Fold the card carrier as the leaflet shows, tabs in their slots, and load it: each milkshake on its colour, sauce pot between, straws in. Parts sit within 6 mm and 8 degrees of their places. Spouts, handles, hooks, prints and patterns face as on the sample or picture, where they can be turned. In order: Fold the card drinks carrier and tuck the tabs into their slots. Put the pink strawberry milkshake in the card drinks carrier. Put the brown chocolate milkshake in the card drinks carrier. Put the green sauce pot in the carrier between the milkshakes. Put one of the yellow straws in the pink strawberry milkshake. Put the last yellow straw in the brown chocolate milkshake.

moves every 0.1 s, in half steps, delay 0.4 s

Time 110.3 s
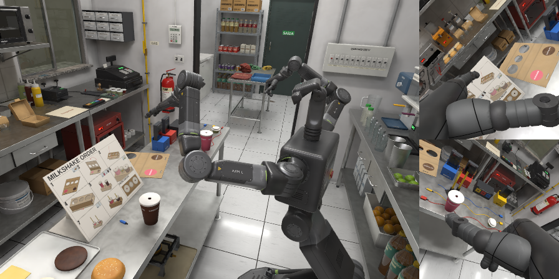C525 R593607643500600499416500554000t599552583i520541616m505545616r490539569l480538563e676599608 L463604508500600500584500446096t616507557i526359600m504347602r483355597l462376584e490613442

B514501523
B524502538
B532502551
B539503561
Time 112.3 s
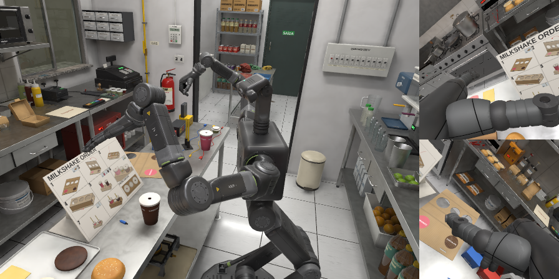C525 R472607628500600500400500502000t599552583i520541616m505545616r490539569l480538563e561599643 L432603445500600500600500498096t616507557i526359600m504347602r483355597l462376584e490613403

hold
hold
R507506485499500504500 L507508511500504500500e505502494
R509520469501500508500 L509520527500510500500e512496489
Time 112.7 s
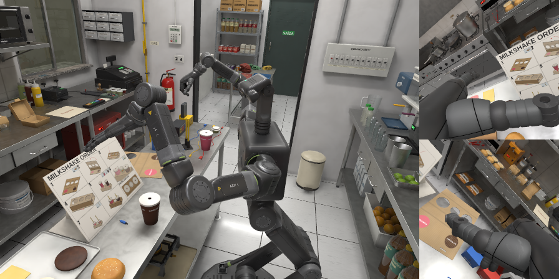C525 R472607628500600500400500502000t599552583i520541616m505545616r490539569l480538563e561599643 L432603445500600500600500498096t616507557i526359600m504347602r483355597l462376584e489613404

R515540446500500516500 L513540551500516500500e517496483
R519554428501500521500 L516554569502522501500e518498481
R512552425501500524500 L520562580502526501500e506508489
R497546431502500522500 L521568583502528501500e492524501
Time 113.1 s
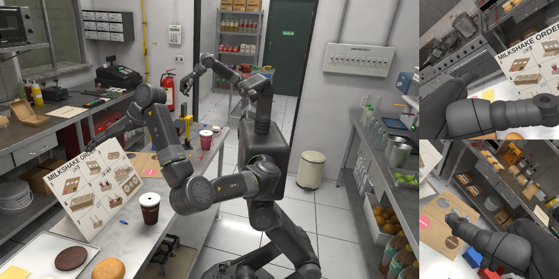C525 R472609626497600500400497502000t599552583i520541616m505545616r490539569l480538563e561602644 L432605448500600500600500495096t616507557i526359600m504347602r483355597l462376584e490612403

R470530448501500521500e429582499 L521568586502528501500
R449516467499502517500e461530497 L519568585502528501500
R436500487500502513500e455514495 L521560579502526501500
R427492498501500511500e432524489 L521558573500524500500
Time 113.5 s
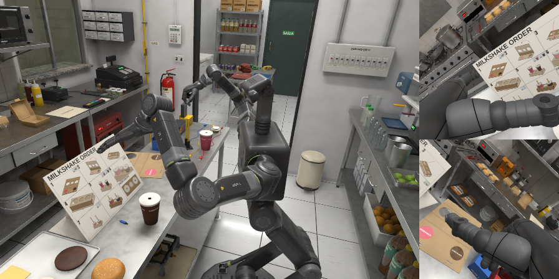C525 R474619612482598500402482502000t599552583i520541616m505545616r490539569l480538563e549629649 L436617463499600500598501478096t616507557i526359600m504347602r483355597l462376584e492614401

R419496505501498511500e424532483 L518554571502524501500
R412512504501500511500 L518562576502526501500e470546535
R413532500501500511500e453542482 L521566583502528501500
R420554495501500511500e471546485 L524566586500528500500
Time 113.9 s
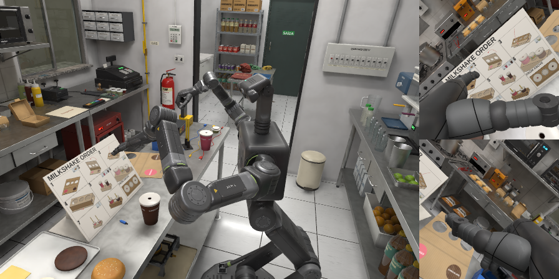C525 R462620608472596501404472503000t599552583i520541616m505545616r490539569l480538563e539635648 L440630480498600500592501461096t616507557i526359600m504347602r483355597l462376584e487619404

R427572492501500511500 L524566586500528500500
R429582492500502513500 L525568587502528501500
R431584491498502512500 L525568587502528501500
R430586488500500510500 L524568586502528501500
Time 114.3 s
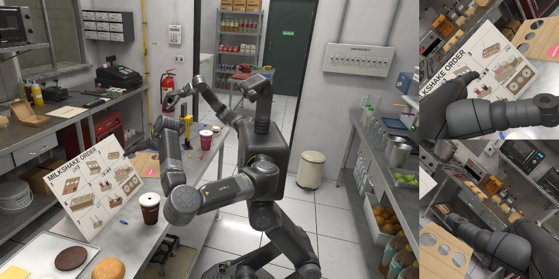C525 R444626608465594501406465502000t599552583i520541616m505545616r490539569l480538563e528643644 L444643496498600501583502444096t616507557i526359600m504347602r483355597l462376584e481628412

R430586488501500511500 L524568586502528501500
R430586488501500511500 L524568586502528501500
R430586488501500511500 L524566586502530501500
R430586488500500510500 L523564583502528501500e488534560
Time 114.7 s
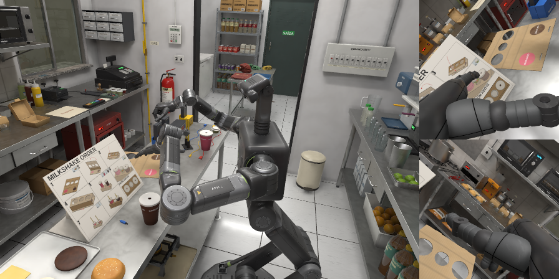C525 R429643607459591501409459503000t599552583i520541616m505545616r490539569l480538563e527653641 L448657514498600501570502429096t616507557i526359600m504347602r483355597l462376584e476636422

R430586488501500511500 L522558574502524501500e492528555
R432584489501500511500 L517542555502518501500
R432584489501502511500 L511526534502512501500
R430586488500502510500
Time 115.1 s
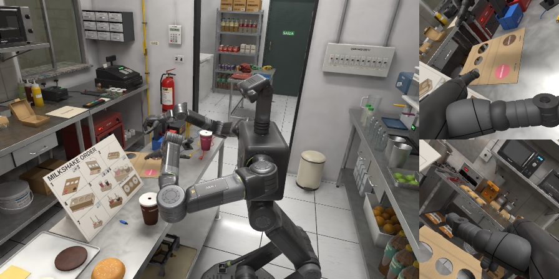C525 R414661605453588501412453503000t599552583i520541616m505545616r490539569l480538563e523664635 L453671532498600502555503416096t616507557i526359600m504347602r483355597l462376584e473644434

R430584488500500510500
R432582489501500511500
R438574491502500510500
R454554494502502507500
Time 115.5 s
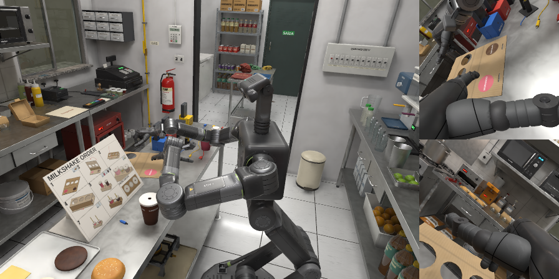C525 R400679603447585502415447503000t599552583i520541616m505545616r490539569l480538563e517674625 L455678541497600502547503412096t616507557i526359600m504347602r483355597l462376584e472647441

R471530497501502506500
R488510498
R498498499499500502500 L504498498
hold
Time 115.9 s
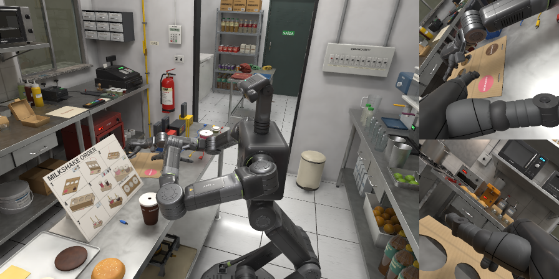C525 R387694602442582502418442503000t599552583i520541616m505545616r490539569l480538563e511680615 L455678540497600502547503412096t616507557i526359600m504347602r483355597l462376584e472647441

hold
hold
hold
L501498498
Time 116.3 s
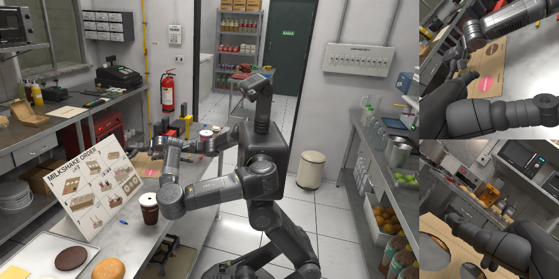C525 R385696602441581502419441503000t599552583i520541616m505545616r490539569l480538563e510681614 L455678540497600502547503412096t616507557i526359600m504347602r483355597l462376584e472647441

R503494497
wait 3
Le498490496
Le493464492
Le492438488
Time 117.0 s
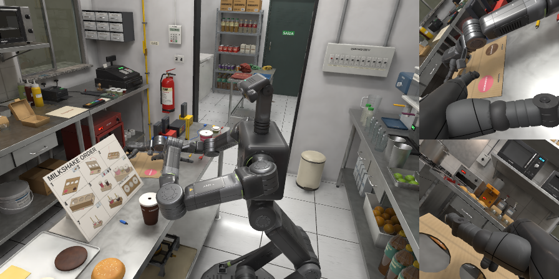C525 R385696601441581502419441503000t599552583i520541616m505545616r490539569l480538563e510681614 L455678541497600502547503412096t616507557i526359600m504347602r483355597l462376584e472647441

Le493428489
Le495426496
Le498426496
R501498498 Le500442500
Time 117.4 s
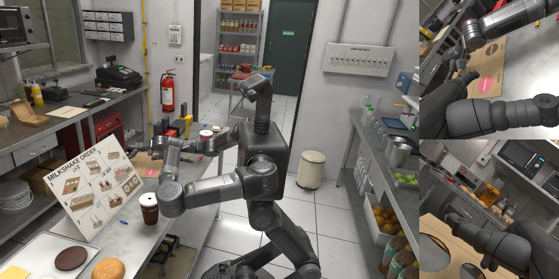C525 R385696601441581502419441503000t599552583i520541616m505545616r490539569l480538563e510681614 L455678541497600502547503412096t616507557i526359600m504347602r483355597l462376584e471641439

hold
hold
hold
R500512497 L498500496500502500500
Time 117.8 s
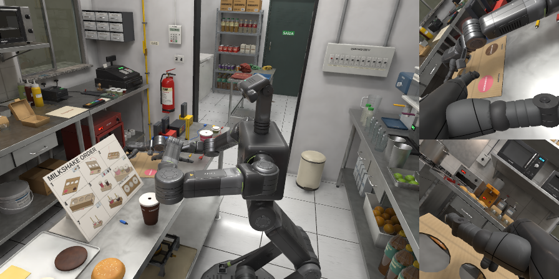C525 R385696602441581502419441503000t599552583i520541616m505545616r490539569l480538563e510681614 L455678541497600502547503412096t616507557i526359600m504347602r483355597l462376584e471626439

R501526496 L498504496502504501500
R505534497 L495508496502508501500
R512528497 L495510496503508500500
R525516497 L494510495503508500500
R537506496 L495510493502508501500
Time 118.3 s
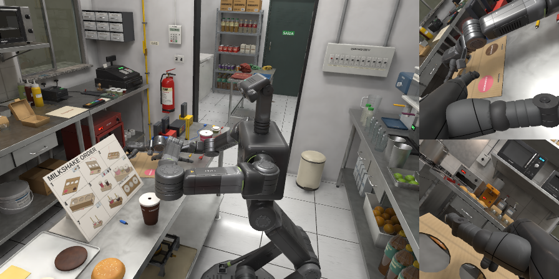C525 R385698601441581502419441503000t599552583i520541616m505545616r490539569l480538563e510682613 L454678540497600503546504411096t616507557i526359600m504347602r483355597l462376584e471626438

R548500498 L494508495502510501500
R554498497 L495508496500510500500
R554498497 L495510496500508500500
R547496496 L495510496502508501500
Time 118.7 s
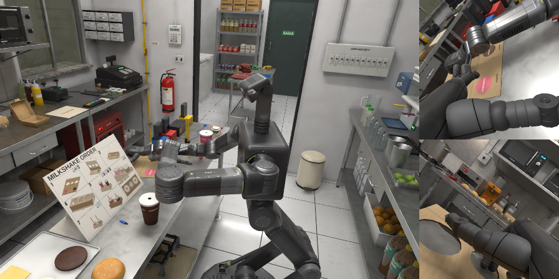C525 R388703601441581502419441503000t599552583i520541616m505545616r490539569l480538563e514685613 L453680540497600504541505409096t616507557i526359600m504347602r483355597l462376584e471628437

R528482497i500499499 L494510495503508500500
R504468495 L494510495503508500500
R471460492501498498500 L491512495503510500500
R446468485501496496500 L489516494502512501500
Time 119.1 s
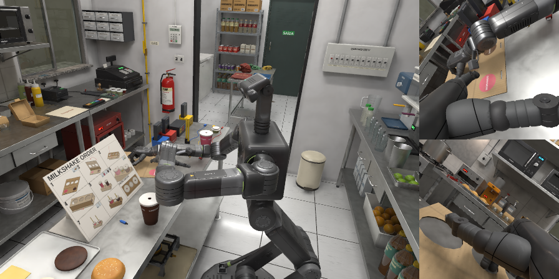C525 R398703601441581502419441503000t599552583i520542616m505545616r490539569l480538563e523688616 L452683540497600505535505407096t616507557i526359600m504347602r483355597l462376584e471630437

R420482472500488487500i500500501 L485522493502514501500
R406498461502482478500 L482528491503516500500
R402504460502478476500 L481532492503516500500
R404506459503478474500 L481532492503516500500
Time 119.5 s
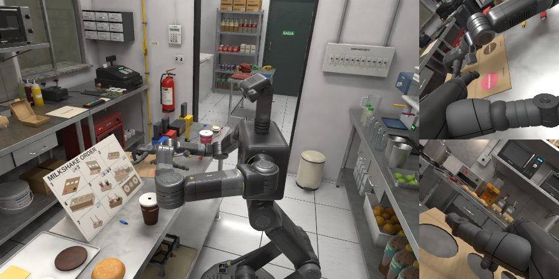C525 R397698600442581502419442502000t599552583i520541615m505545616r490539569l480538563e518684616 L450685539498600506529507405096t616507557i526359600m504347602r483355597l462376584e471633436

R421504465503482480500 L485528496502514501500
R440500472503486484500 L488522498502510501500
R453502478502488488500 L493518502502508501500e500512510
R464498481500490490500 L493520505502508501500
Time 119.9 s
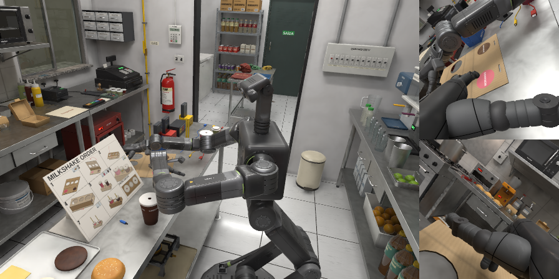C525 R378699593454589496412454492000t599552583i520541616m505545616r490539569l480538563e496669610 L446691538498600508519508402096t616507557i526359600m504347602r483355597l462376584e472639436

R481500485 L494524513
L495526522500504500500
L496526530
L499526533
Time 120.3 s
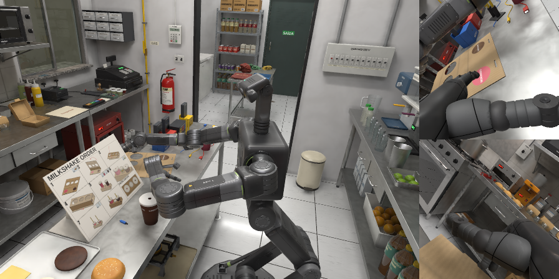C525 R366700588465593493408464482000t599552583i520541616m505545616r490539569l480538563e481657595 L443696538499600509511509401096t616507557i526359600m504347602r483355597l462376584e472642438

L500524528
L501518521
hold
L502500501502500501500
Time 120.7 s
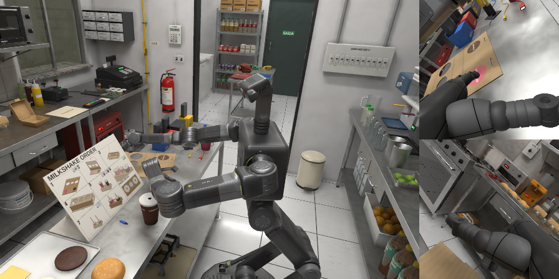C525 R364700586467594492408466481000t599552583i520541616m505545616r490539569l480538563e480655592 L442702543499600509509509401096t616507557i526359600m504347602r483355597l462376584e471646444

hold
hold
hold
hold
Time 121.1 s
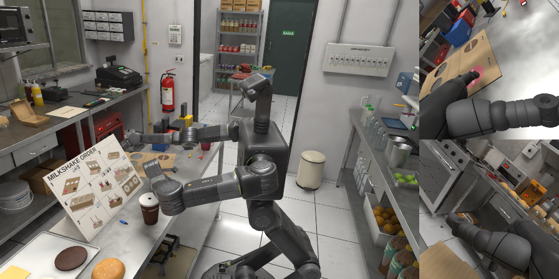C525 R364700587467594493408466481000t599552583i520541616m505545616r490539569l480538563e480655592 L442705547499600509509509401096t616507557i526359600m504347602r483355597l462376584e471648447

hold
hold
R507496498
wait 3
R499504494499498507500 L499500507500498500500
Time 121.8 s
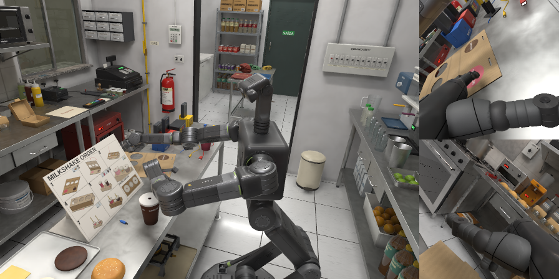C525 R365700586467594493408466481000t599552583i520541616m505545616r490539569l480538563e480655592 L442705547499600510509510401096t616507557i526359600m504347602r483355597l462376584e471648447

R497514495498496512500 L499504517
R501528496 L498510524500498500500
R504532498 L498512524
R508530496 L499514517
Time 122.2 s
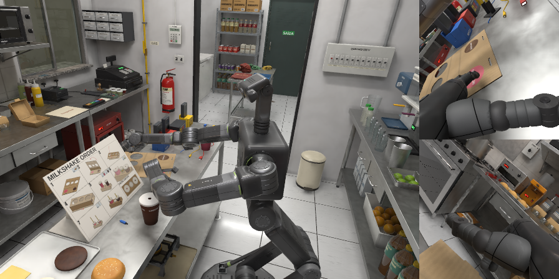C525 R364700586465593492409464481000t599552583i520541616m505545616r490539569l480538563e480656593 L441705547499600509509510401096t616507557i526359600m504347602r483355597l462376584e471648448

R512522497 L499516507
R518510499 L500518497
R524500499 L503520497
R525498497 L504522495i499501501m499501502e500508503
